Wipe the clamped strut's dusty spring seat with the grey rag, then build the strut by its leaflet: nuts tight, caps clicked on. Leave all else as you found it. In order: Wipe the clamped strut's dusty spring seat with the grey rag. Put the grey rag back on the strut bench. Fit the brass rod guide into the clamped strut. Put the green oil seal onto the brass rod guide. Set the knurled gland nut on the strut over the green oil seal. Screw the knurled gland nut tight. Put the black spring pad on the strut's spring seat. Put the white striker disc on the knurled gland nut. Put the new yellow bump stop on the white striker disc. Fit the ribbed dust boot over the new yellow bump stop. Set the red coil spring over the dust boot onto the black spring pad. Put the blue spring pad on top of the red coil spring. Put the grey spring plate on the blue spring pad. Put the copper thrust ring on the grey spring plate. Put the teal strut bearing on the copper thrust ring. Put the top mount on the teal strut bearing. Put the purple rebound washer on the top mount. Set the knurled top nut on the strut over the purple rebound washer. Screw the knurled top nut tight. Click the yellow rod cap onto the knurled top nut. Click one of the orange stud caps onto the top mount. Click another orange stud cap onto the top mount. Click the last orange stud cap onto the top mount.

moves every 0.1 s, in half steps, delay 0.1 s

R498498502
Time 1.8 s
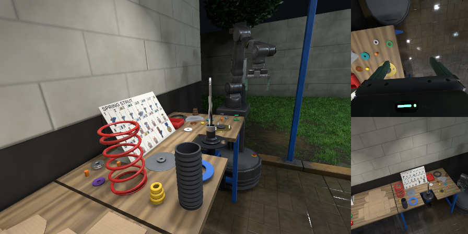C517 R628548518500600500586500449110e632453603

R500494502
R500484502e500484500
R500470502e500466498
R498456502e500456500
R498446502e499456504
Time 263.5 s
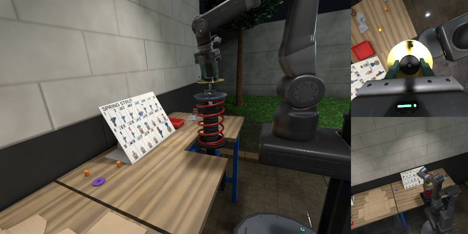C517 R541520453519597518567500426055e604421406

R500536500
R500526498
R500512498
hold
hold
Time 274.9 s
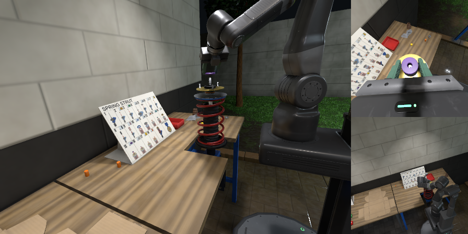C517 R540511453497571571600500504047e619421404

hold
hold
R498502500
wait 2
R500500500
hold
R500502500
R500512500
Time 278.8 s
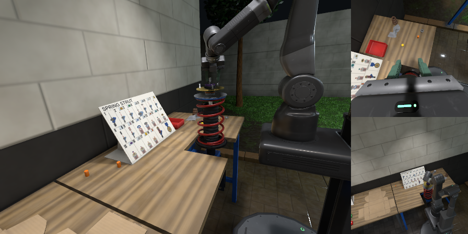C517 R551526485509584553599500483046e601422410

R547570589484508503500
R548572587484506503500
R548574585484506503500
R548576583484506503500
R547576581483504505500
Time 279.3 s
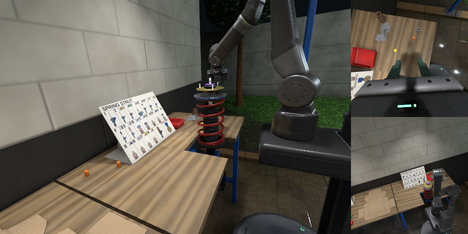C517 R562543507510591540597500477046e590426427

R549576578483504505500
R549578576481504506500
R548580575481504506500
R548578573481504506500
R548578571481504506500
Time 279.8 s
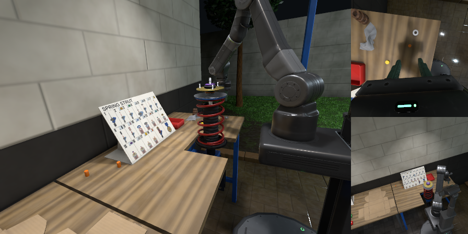C517 R575565529506597523596500473046e585438456

R547576569481504506500
R544572563481502506500
R540564554483502505500
R532548539489502504500
R521532527492502501500
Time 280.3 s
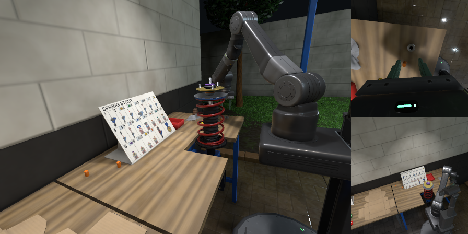C517 R588587548501600502595500470046e589461485

R510514512
R502502502500500500500
hold
hold
hold
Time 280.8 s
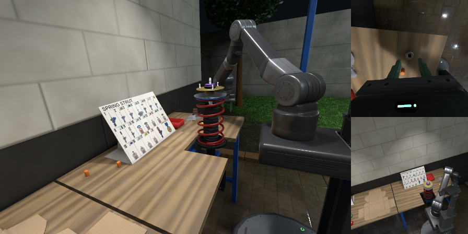C517 R590590551500600500595500469046e590463487

hold
R502498498
hold
R503496495
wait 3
R500520498
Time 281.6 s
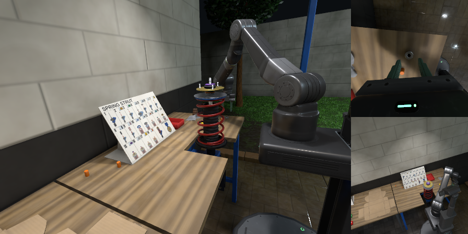C517 R590589551501600500595500469046e590463487

R500542498500500502500
R500550498
R502546498
R502536498500500500500
R501526496
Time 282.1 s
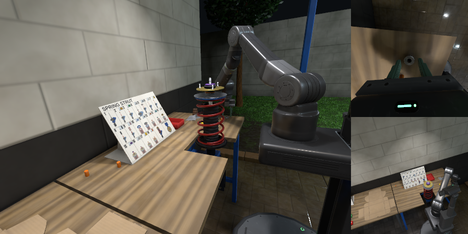C517 R590601551500600500595500469046e589469491

R502514498
R500504498
R500498498
R500496498500500500460
R502498498500500500460
R502498498500500500460
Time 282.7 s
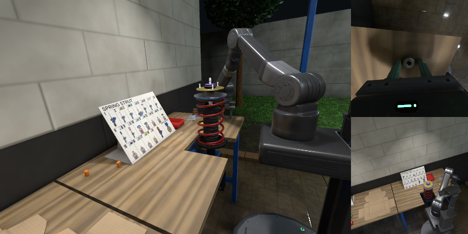C517 R590603550500600500595500469046e589472493

R502498498500500500464
hold
hold
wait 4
R497468492
R493436485502496500500
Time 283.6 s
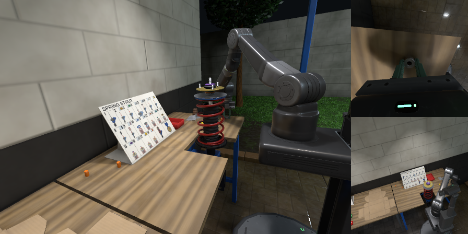C517 R590603550500600499595500469028e589472493

R485416464502490500500
R476412445500486500500
R469410430498484500500
R466412423498482500500
R465412421500480500500
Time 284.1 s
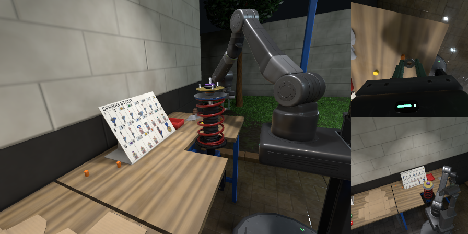C517 R584580538500600500598500480028e588454478

R465414421500480500500
R463414421498480500500
R464414423498480500500
R463414421498480500500
R463416419500480500500
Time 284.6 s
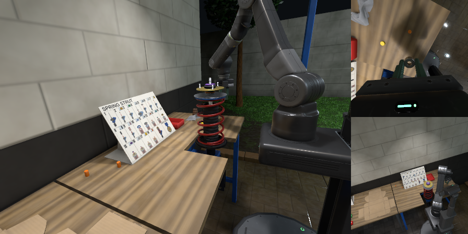C517 R574557517500600500600500499028e588436454

R461418420500480500500
R459418420498480500500
R459418418498480500500
R459420418498480500500
R456424417498480500500
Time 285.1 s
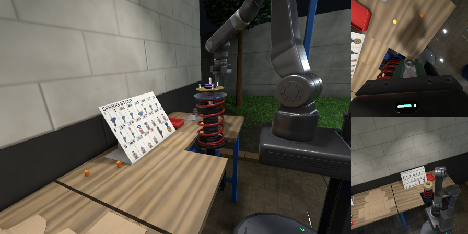C517 R562533493500600500598500520028e597424423

R454426415500480500500
R452428413500478500500
R450432414498478500500
R449440412498478500500
R449452410498478500500
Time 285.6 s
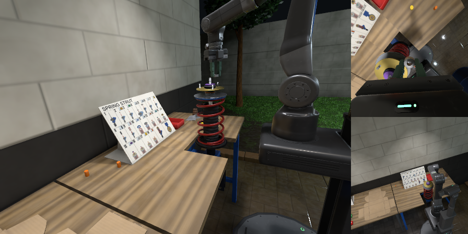C517 R551516472500600500593500538028e606421409

R454472413498480500500
R460490424498482500500
R470504445498486502500
R479510465498492502500
R491508483500496500500
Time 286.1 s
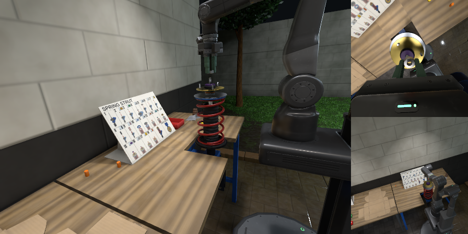C517 R541512452500600500585500553028e613421404

hold
hold
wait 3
R500500500
R498502502
hold
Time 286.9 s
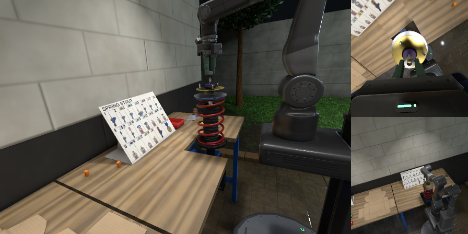C517 R540512451500600500585500553028e613421404

hold
hold
R502510498
R502524498
R502530500
R502528500
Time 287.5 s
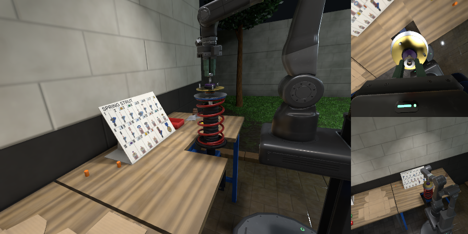C517 R540516451500600500585500553029e611421405

R500528500
R500524500
R500514500
hold
hold
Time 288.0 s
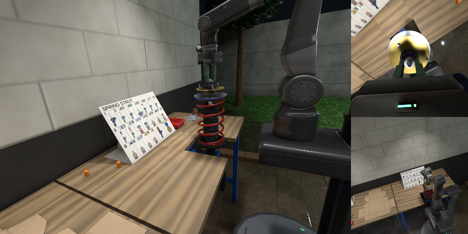C517 R540522451500600500585500553029e609421405

R498500500500534500500
R498500500500568500500
R498500500500590502500
R498500500500604502500
R498500500500610500500
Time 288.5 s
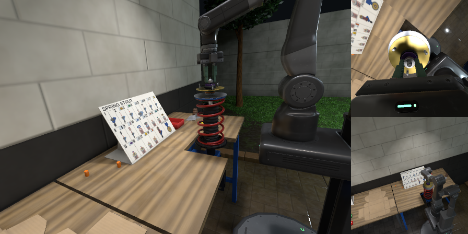C517 R540522451500600500599500514028e609421405

R498500500500610500500
R498500500500610500500
R500500502500610500500
R500500500500608500500
R500500500502608500500
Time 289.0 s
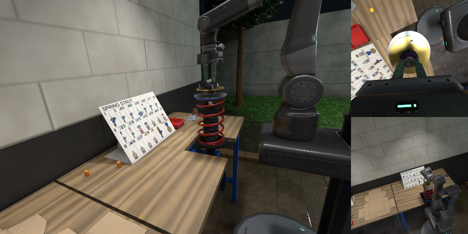C517 R540522451500600500554500416028e608421406

R500500500500610500500
R500500500500610500500
R500500500502610500500
R500500500500610502500
R500500500500610502500
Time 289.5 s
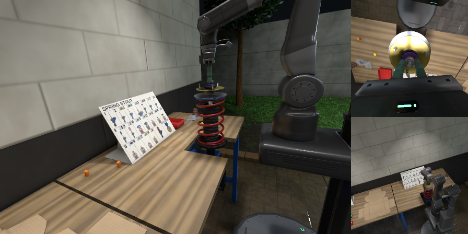C517 R540522452500600500465500406028e608421406

R500500498500610500500
R500500498500610500500
R500500498500610500500
R500500498500610500500
R500500498500610500500
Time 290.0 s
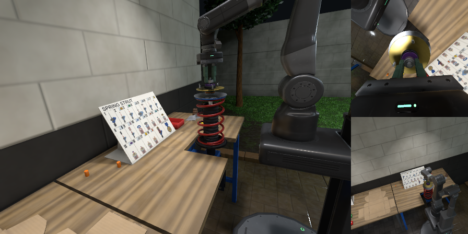C517 R540522452500600500402500482028e608421406

R500500498500610500500
R500500498500608500500
R500500498500608500500
R498500498500610500500
R498500498500610500500
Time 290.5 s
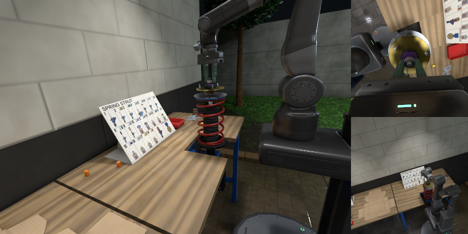C517 R541522452500600500442500581028e608421406

R498500498500606500500
R498500498500586500500
R498500498500562500518
R498500498500534500500
R498500500500512500500
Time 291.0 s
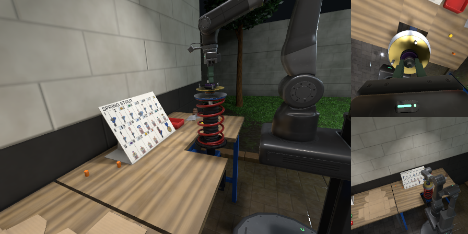C517 R541522451500600500513500599028e609421405

R498500500
hold
hold
R502500500500468500500
R500500500500436500500
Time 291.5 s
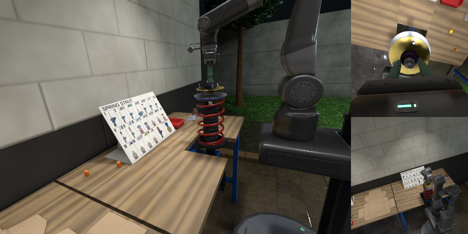C517 R540522452500600500515500599046e608421406

R500500500500414500500
R500500500500400500500
R500500500500396500500
R500498500500396500500
R500498500500394500500
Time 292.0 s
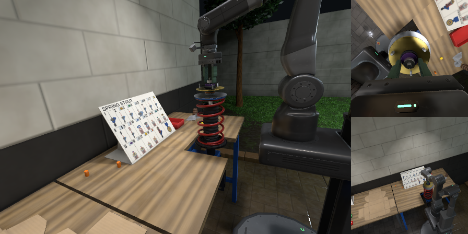C517 R540522452500600500442500581046e608421406

R502498500500394500500
R502500500500394500500
R500500500500394498500
R500500498500396498500
R500500498500396500500
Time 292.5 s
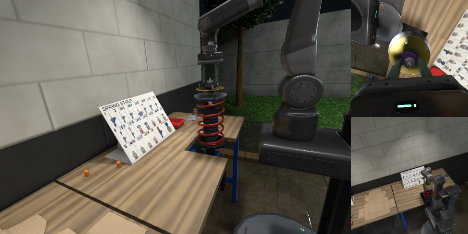C517 R540522452500600500400500495046e608421406

R500498500500394500500
R500498500500394500500
R500500500500396500500
R502500500500396500500
R502498500500394500500
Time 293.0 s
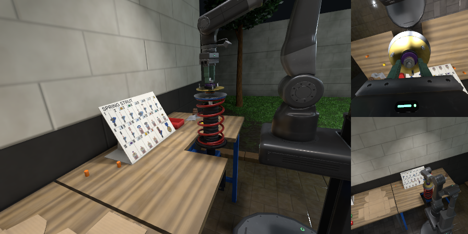C517 R540522451500600500457500410046e608421406

R500498500500394500500
R500500500500394500500
R502500500500394500500
R502500500500396500500
R500500500500396500500
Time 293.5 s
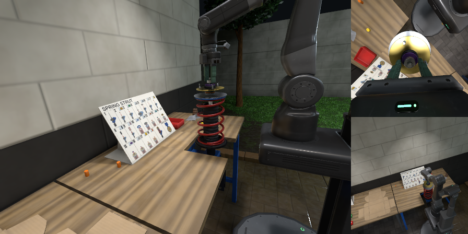C517 R540522452499600500553500415046e609421405

R500500500500394500500
R500498498500394500500
R502498498502396500500
R500498500502400500500
R500500500500418500500
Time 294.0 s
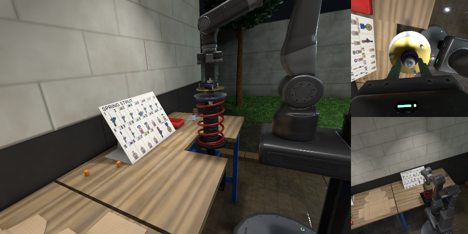C517 R540522451500600500599500487046e609421405

R500500500500440500460
R502500500500468500460
R502500500500490500460
hold
R500498500500500500464
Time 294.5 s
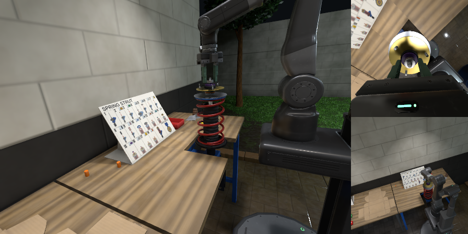C517 R540522451500600500594500534036e609421405

hold
hold
hold
R498498500500532500500
R498498500500566500500
R498498500500588500500
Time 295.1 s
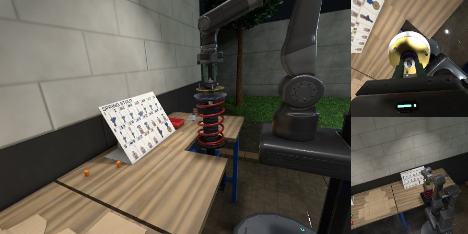C517 R540522451500600500598500518028e609421406

R498500500500600500500
R498500500500606502500
R498498500500606502500
R498500500500606500500
R498500500500606500500
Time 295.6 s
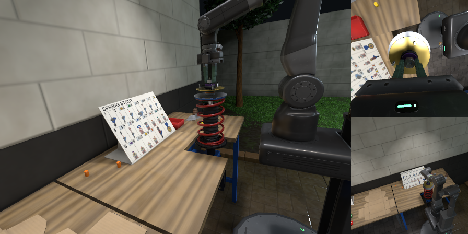C517 R540522451500600500573500432028e608421406

R500498500500606502500
R500498500500606502500
R500498500500606500500
R500498500500606500500
R500498500500606500500
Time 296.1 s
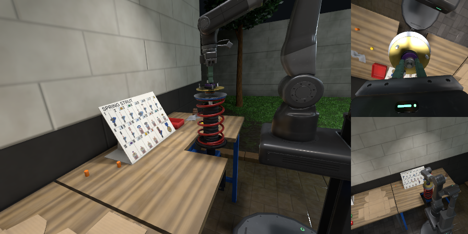C517 R540522452500600500483500402028e608421406

R500498500500606500500
R500500500502606500500
R500500498502606500500
R500500498500606500500
R500500498500604500500
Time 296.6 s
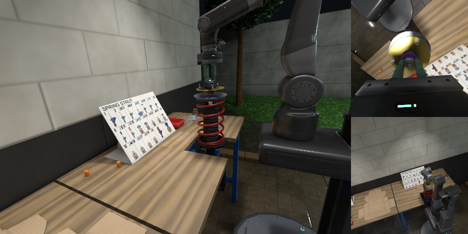C517 R540522452500600500408500461028e608421406

R500500498500604500500
R500500498500606500500
R500500498500606500500
R498500498500606500500
R498500498500606500500
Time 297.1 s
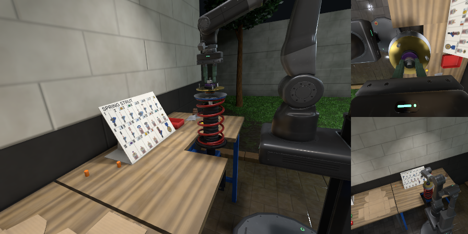C517 R540522452500600500417500556028e608421406

R498500498500606500500
R498500498500604500500
R498500498500600500500
R498498498500582500500
R498498498500560500518
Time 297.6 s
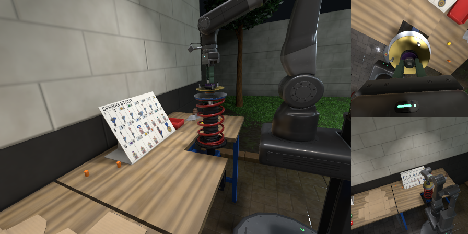C517 R540522452500600500497500600028e608421406

R498498498500532500500
R498498498500510500500
hold
R500500500500500500500
hold
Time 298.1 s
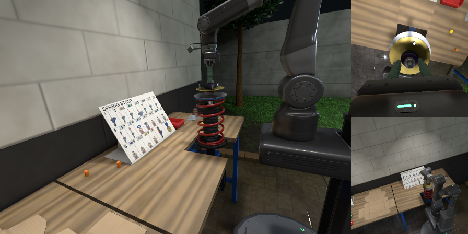C517 R540522451500600500518500598046e608421406

hold
hold
R502500500500468500500
R502500500500434500500
R500500500500414500500
R500498500500402500500
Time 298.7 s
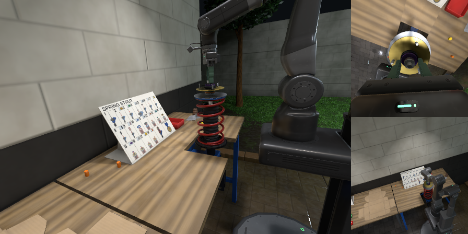C517 R540522452500600500486500599046e608421406

R500498500500396500500
R502500500500394500500
R502500498500394500500
R500500498500394500500
R500500500500396500500
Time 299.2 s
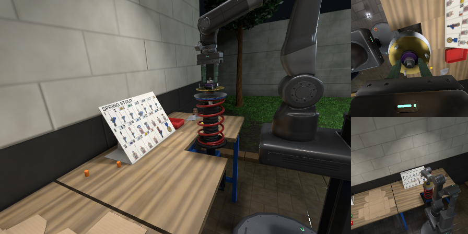C517 R540522451500600500410500544046e608421406

R500500502500396500500
R502500500500394500500
R502498500500394498500
R500498500500394498500
R500500500500394500500
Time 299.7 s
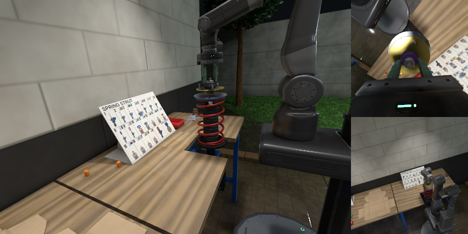C517 R540522451500600500410500457046e608421406

R500500500500396500500
R500500500500396500500
R500500500500394500500
R502500500500394500500
R502498500500396500500
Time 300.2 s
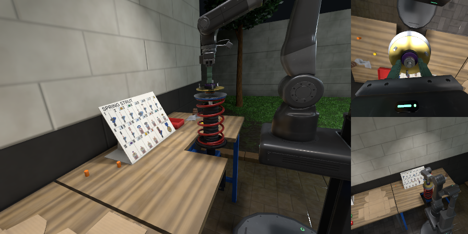C517 R540522452500600500486500401046e608421406

R500498500500396500500
R500500500500394500500
R500500498500394500500
R502500498500394500500
R502500500500394500500
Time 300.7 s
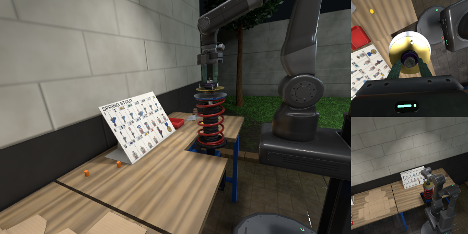C517 R540522451500600500575500434046e608421406

R500500500500396500500
R500500500500400500500
R500500500500418500500
R502498500500440500460
R500498500500468500460
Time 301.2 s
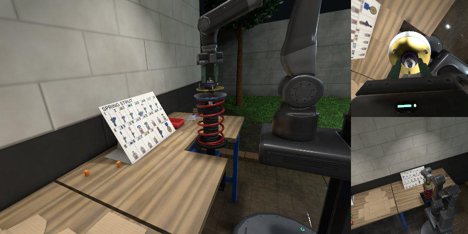C517 R540522451500600500597500525046e608421406

R500500500500490500460
hold
R500500498500500502472
hold
hold
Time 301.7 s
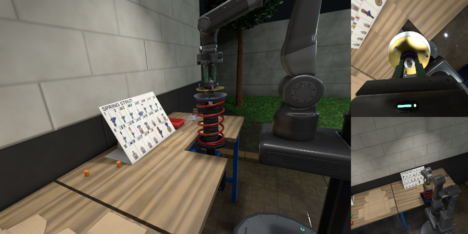C517 R540522452500600500594500534028e608421406

hold
R500500498500532500500
R500500498500566500500
R500500498500588500500
R498500498500600500500
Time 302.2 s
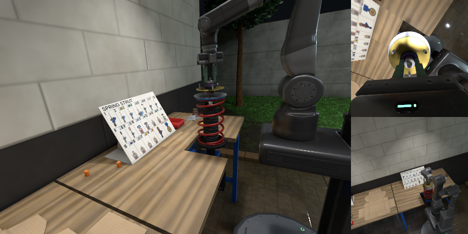C517 R540522452500600500600500503028e608421406

R498500498500606502500
R498500498500606502500
R498500498500606500500
R498500498500606500500
R498500498500608502500
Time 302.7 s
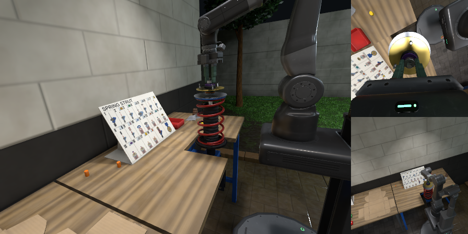C517 R540522452500600500550500414028e608421406

R498500498500608502500
R498500498500606500500
R498500500500606500500
R498500500500608502500
R498500500502608502500
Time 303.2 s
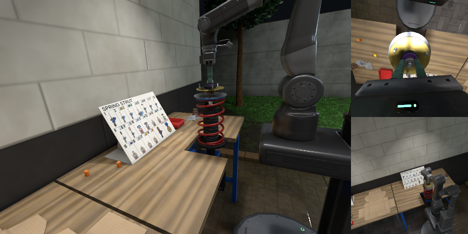C517 R540522451500600500455500411028e608421406

R498500500502606500500
R498500500500606500500
R498500500500606500500
R498500500502606500500
R498500500500608500500
